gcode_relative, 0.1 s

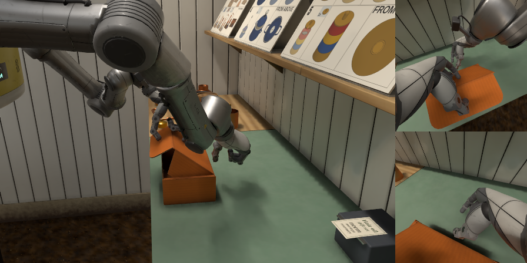R 698 36 874, -23 50 -84, 97 13 -19, 29, tips 13 19 134, 16 82 135, 7 47 80, -11 44 71. L 536 35 945, -11 -38 -92, -99 -2 12, 38, tips 13 -14 127, 16 -88 129, 7 -47 80, -11 -43 71. Base. Camera 532 -886 1304, 8 94 -35, 100 -9 -1

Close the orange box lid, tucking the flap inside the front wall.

T1 G91 G1 X-0.4 Y0.0 Z-6.2 A-0.4 B0.4 C-0.5 S29.1
T2 G91 G1 X2.3 Y-0.2 Z-3.9 A0.0 B-2.5 C0.3 S37.3
